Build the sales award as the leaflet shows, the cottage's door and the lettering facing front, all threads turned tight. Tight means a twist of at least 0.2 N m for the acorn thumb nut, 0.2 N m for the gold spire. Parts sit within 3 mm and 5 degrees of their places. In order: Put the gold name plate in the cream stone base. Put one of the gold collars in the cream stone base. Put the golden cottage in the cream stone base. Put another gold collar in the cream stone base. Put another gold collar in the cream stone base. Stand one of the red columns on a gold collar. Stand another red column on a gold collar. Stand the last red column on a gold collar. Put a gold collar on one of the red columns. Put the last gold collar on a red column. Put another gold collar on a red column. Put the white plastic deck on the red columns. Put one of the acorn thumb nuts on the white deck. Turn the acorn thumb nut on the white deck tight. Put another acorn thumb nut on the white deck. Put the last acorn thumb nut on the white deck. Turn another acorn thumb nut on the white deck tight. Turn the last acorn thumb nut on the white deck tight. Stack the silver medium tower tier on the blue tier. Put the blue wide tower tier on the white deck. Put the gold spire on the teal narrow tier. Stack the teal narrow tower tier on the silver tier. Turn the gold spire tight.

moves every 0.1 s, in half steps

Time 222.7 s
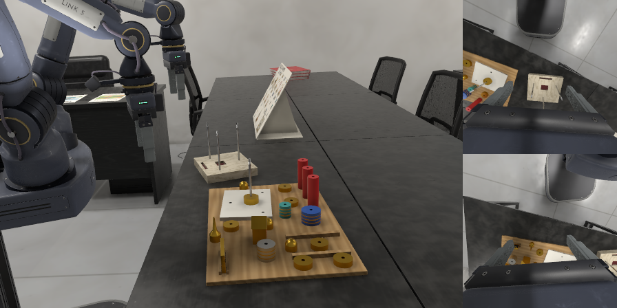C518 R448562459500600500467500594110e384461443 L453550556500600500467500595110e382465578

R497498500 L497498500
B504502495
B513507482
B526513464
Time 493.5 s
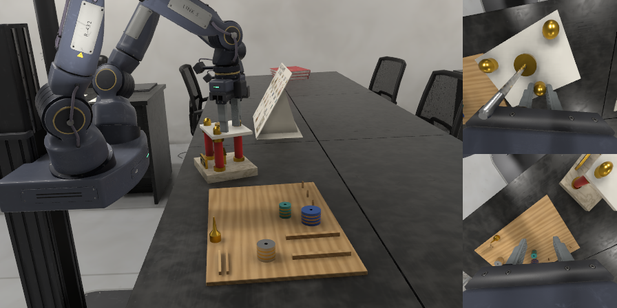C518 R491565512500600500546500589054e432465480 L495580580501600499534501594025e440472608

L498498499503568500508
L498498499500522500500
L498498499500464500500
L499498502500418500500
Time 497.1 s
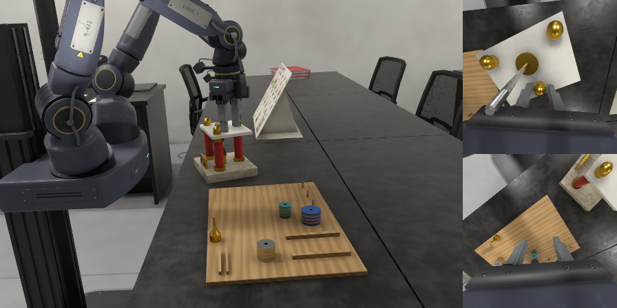C518 R491565512500600500546500589054e432465480 L495580580501600500518500598033e440471607

L497498500500388500500
L497500500498390499500
L497500500498390499500
L498498499500388500500
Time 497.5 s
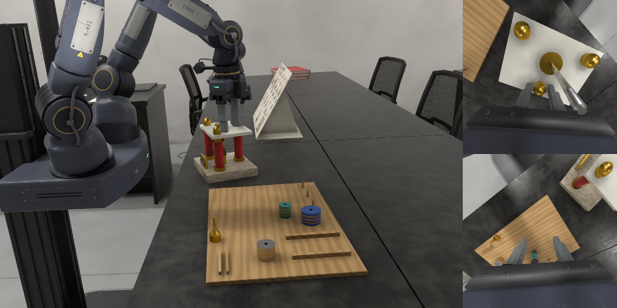C518 R491565512500600500546500589054e432465480 L495580581501600500443501582033e439469601

L498498499499388502500
L498498499500396500487e501496478
L497500500500432500500
L497500500500478500500
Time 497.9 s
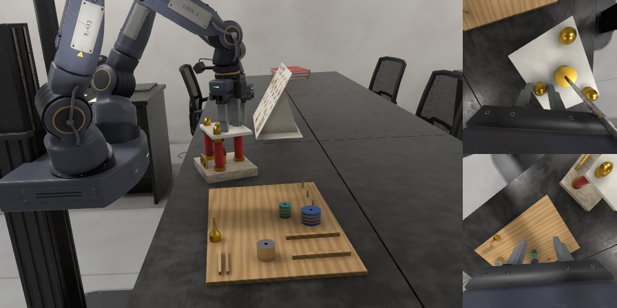C518 R491565512500600500546500589054e432465480 L495580580500600500404500528033e439468597

L498500499500538500500
L498498499500582500500
L498498499500606500500
L498498499500612500495
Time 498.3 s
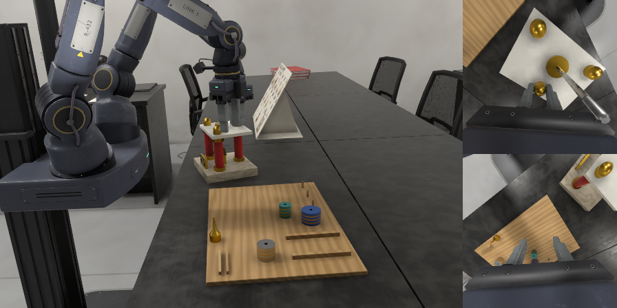C518 R491565512500600500546500589054e432465480 L495580580500600500433500574025e439469600

L498498499501610498500
L498498499501612498500
L498498499500612500500
L498498499500610500500
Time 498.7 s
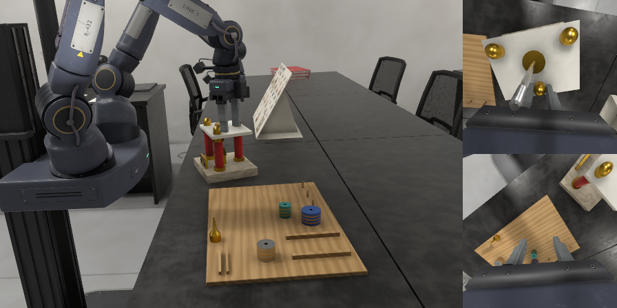C518 R491565512500600500546500589054e432465480 L495580580500600500505500600025e440471606

L498498499500610500500
L498498499501604498510
L498498499501570498508
L498498499500524500500
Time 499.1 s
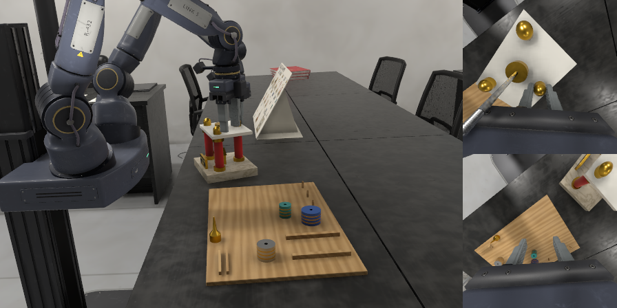C518 R491565512500600500546500589054e432465480 L495580580501600500560500580025e440473610

L498498499500464500500
L497498500500416500500
L497498500500394500500
L498498499500388500500
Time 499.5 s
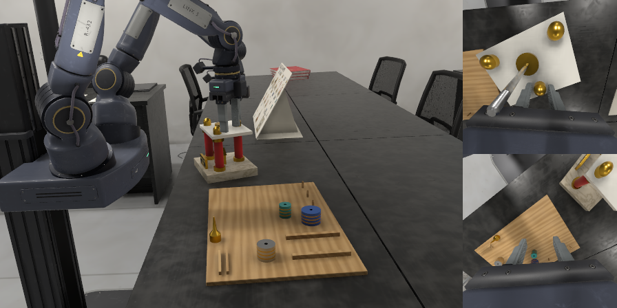C518 R491565512500600500546500589054e432465480 L495580580501600500517500599033e440471607

L500500500500390500500
L499500502498390499500
L497498500498388499500
L497498500500390500500
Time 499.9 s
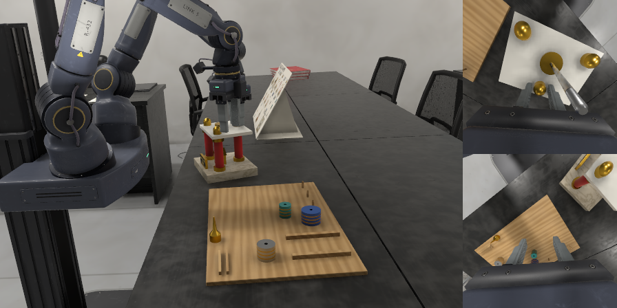C518 R491565512500600500546500589054e432465480 L495580580501600500435501576033e439469601

L498498499499388502500
L498500499498396499488
L498498499498432499500
L497498500500478500500
